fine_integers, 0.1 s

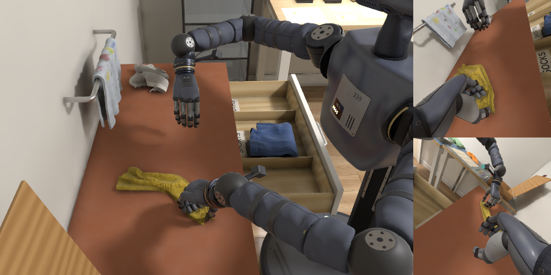R 467 -235 842, 2 14 -99, 13 98 14, 36, tips 15 21 124, 21 72 125, 4 72 125, -12 73 121, -28 75 109. L 509 53 767, 2 -7 -100, -40 91 -7, 27, tips 15 -26 125, 21 -68 125, 4 -68 125, -12 -68 121, -28 -71 109. Base. Camera 671 697 1550, -20 -75 -63, -97 25 0
46680,-23539,84248,2129,31141,2260,3622,1497,2116,12415,2094,7238,12517,368,7239,12514,-1217,7292,12114,-2762,7514,10884,50939,5335,76658,-6483,30618,-1116,2660,1486,-2617,12460,2104,-6754,12520,438,-6799,12491,-1218,-6841,12138,-2774,-7051,10941,0,0,0

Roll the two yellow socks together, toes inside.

46721,-23535,84214,2130,31148,2259,3622,1490,2128,12415,2096,7220,12514,372,7293,12509,-1232,7238,12137,-2757,7520,10881,50964,5331,76348,-6484,30637,-1097,2722,1473,-2526,12448,2102,-6760,12520,338,-6799,12591,-1220,-6834,12141,-2767,-7035,10940,0,0,0
